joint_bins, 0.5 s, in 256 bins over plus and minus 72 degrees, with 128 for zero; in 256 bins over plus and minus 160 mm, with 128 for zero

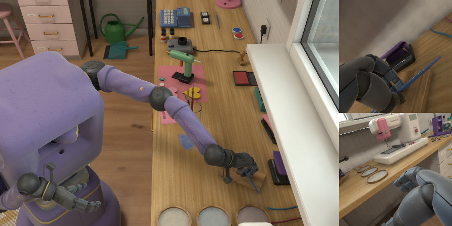R joints 13 3 -21 145 14 -76 62, 453 -40 65, 20 83 -51, 98 -22 2, 83, tips 17 -11 104, 26 92 107, 7 92 107. L joints 109 19 -124 36 -116 70 -89, 779 430 40, 9 25 -96, -45 -85 -26, 2, tips 17 -30 105, 26 -48 106, 7 -48 106. Torso joints 190. Camera 1109 -321 1069, -51 52 -68, 72 70 0

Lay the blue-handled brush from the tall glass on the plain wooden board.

128 128 128 128 128 128 128 255 128 128 128 128 128 128 128 128 128 125 127 129 123 130 126 126 12 127 140 132 128 120 131 128 122 130 128
